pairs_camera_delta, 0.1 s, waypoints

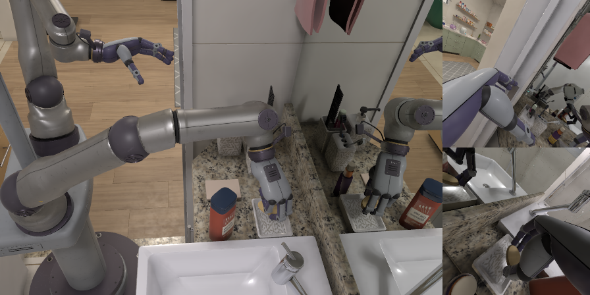R 133 156 976, -3 71 71, 40 66 -64, 43, tips 17 11 137, 24 74 137, 5 68 138, -11 28 70. L -187 -227 1082, 78 62 -6, -56 66 -49, 106, tips 17 12 136, 28 -115 137, 5 -116 138, -18 -116 134. Camera 883, 5 -70 -71

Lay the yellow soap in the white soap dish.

R: position x=+7 y=+3 z=+12 rotation rx=-0.1 ry=-0.4 rz=-0.1 grip=-15 thumb thumb_x=+1 thumb_y=+15 thumb_z=-1 index index_x=+0 index_y=-4 index_z=-1 middle middle_x=+0 middle_y=-8 middle_z=-4 ring ring_x=+0 ring_y=+0 ring_z=+0 | L: position x=+0 y=+0 z=+0
